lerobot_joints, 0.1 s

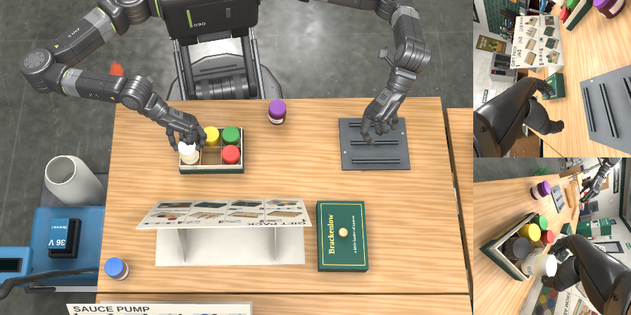R joints 102 57 -81 121 88 -54 -29, 487 -128 129, 50 -3 -87, 7 100 1, 44, tips 14 15 124, 24 74 125, 6 74 125, -10 43 56, -22 42 51. L joints 83 71 -49 90 100 -73 -63, 560 399 170, 46 16 -87, -34 94 -1, 60, tips 15 -9 124, 24 -84 126, 6 -84 125, -10 -40 66, -21 -39 59. Torso joints 186. Base. Camera 1119 -21 1530, -38 1 -93, 16 99 -5
{"right_j1.pos": 102.5, "right_j2.pos": 57.4, "right_j3.pos": -80.6, "right_j4.pos": 121.0, "right_j5.pos": 87.5, "right_j6.pos": -54.2, "right_j7.pos": -29.1, "right_grip.pos": 46, "right_thumb_x.pos": 14.4, "right_thumb_y.pos": 15.3, "right_thumb_z.pos": 124.4, "right_index_x.pos": 24.2, "right_index_y.pos": 74.2, "right_index_z.pos": 125.4, "right_middle_x.pos": 6.3, "right_middle_y.pos": 74.2, "right_middle_z.pos": 125.2, "right_ring_x.pos": -10.2, "right_ring_y.pos": 42.5, "right_ring_z.pos": 56.1, "right_little_x.pos": -21.9, "right_little_y.pos": 41.7, "right_little_z.pos": 51.0, "left_j1.pos": 83.2, "left_j2.pos": 70.5, "left_j3.pos": -48.8, "left_j4.pos": 90.0, "left_j5.pos": 100.1, "left_j6.pos": -72.6, "left_j7.pos": -62.9, "left_grip.pos": 62, "left_thumb_x.pos": 14.7, "left_thumb_y.pos": -9.3, "left_thumb_z.pos": 124.5, "left_index_x.pos": 24.3, "left_index_y.pos": -83.8, "left_index_z.pos": 125.7, "left_middle_x.pos": 6.5, "left_middle_y.pos": -84.2, "left_middle_z.pos": 125.3, "left_ring_x.pos": -10.0, "left_ring_y.pos": -40.2, "left_ring_z.pos": 66.0, "left_little_x.pos": -21.2, "left_little_y.pos": -39.4, "left_little_z.pos": 59.3, "t1.pos": 186.1, "forward.pos": 0.0, "left.pos": 0.0, "turn_left.pos": 0.0}

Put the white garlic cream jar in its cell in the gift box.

{"right_j1.pos": 103.1, "right_j2.pos": 57.8, "right_j3.pos": -82.9, "right_j4.pos": 121.7, "right_j5.pos": 86.4, "right_j6.pos": -52.3, "right_j7.pos": -28.5, "right_grip.pos": 30, "right_thumb_x.pos": 16.0, "right_thumb_y.pos": 39.3, "right_thumb_z.pos": 119.5, "right_index_x.pos": 22.1, "right_index_y.pos": 61.7, "right_index_z.pos": 123.2, "right_middle_x.pos": 6.0, "right_middle_y.pos": 62.6, "right_middle_z.pos": 121.9, "right_ring_x.pos": -10.4, "right_ring_y.pos": 42.8, "right_ring_z.pos": 56.1, "right_little_x.pos": -21.5, "right_little_y.pos": 41.7, "right_little_z.pos": 50.9, "left_j1.pos": 83.6, "left_j2.pos": 70.5, "left_j3.pos": -48.6, "left_j4.pos": 90.0, "left_j5.pos": 100.1, "left_j6.pos": -72.9, "left_j7.pos": -62.7, "left_grip.pos": 62, "left_thumb_x.pos": 14.7, "left_thumb_y.pos": -9.2, "left_thumb_z.pos": 124.5, "left_index_x.pos": 24.3, "left_index_y.pos": -83.9, "left_index_z.pos": 125.7, "left_middle_x.pos": 6.5, "left_middle_y.pos": -84.4, "left_middle_z.pos": 125.3, "left_ring_x.pos": -10.1, "left_ring_y.pos": -40.1, "left_ring_z.pos": 66.0, "left_little_x.pos": -21.7, "left_little_y.pos": -39.4, "left_little_z.pos": 59.4, "t1.pos": 184.1, "forward.pos": 0.2, "left.pos": 0.0, "turn_left.pos": 0.0}
